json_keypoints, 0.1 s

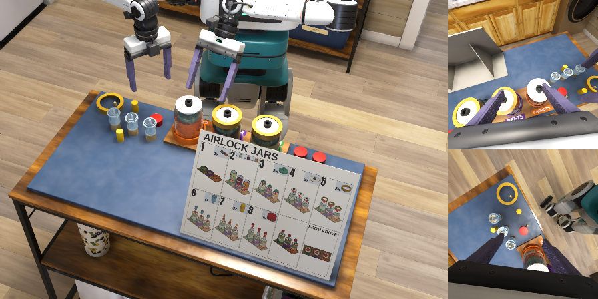R 352 -299 188, 1 1 -100, -57 82 0, 105. L 423 -124 220, 52 -26 -81, -45 -89 0, 103. Base. Camera 1689 -67 1318, -69 0 -73, -4 100 4
{"right": {"points": [350.7, -299.9, 308.0, 387.5, -350.4, 188.0, 316.2, -247.6, 188.1]}, "left": {"points": [360.3, -93.2, 317.2, 394.9, -179.5, 219.4, 450.8, -69.4, 220.0]}, "base": [0.0, 0.0, 0.000]}

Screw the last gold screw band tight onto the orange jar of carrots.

{"right": {"points": [331.3, -351.0, 290.3, 381.2, -389.2, 170.5, 282.0, -313.0, 170.1]}, "left": {"points": [348.3, -128.2, 309.6, 380.0, -216.5, 212.6, 440.0, -108.6, 212.5]}}
